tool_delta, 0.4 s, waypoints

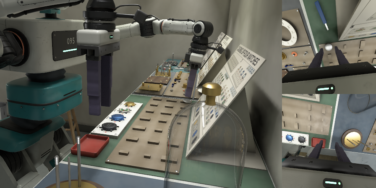R -84 189 573, 0 100 0, -23 0 -97, 53. L 210 283 1072, -12 99 6, -23 3 -97, 50. Base. Camera 332, 1 27 96, 100 -4 0

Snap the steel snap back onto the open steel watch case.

R500500500500500500500 L500499531 B500500500
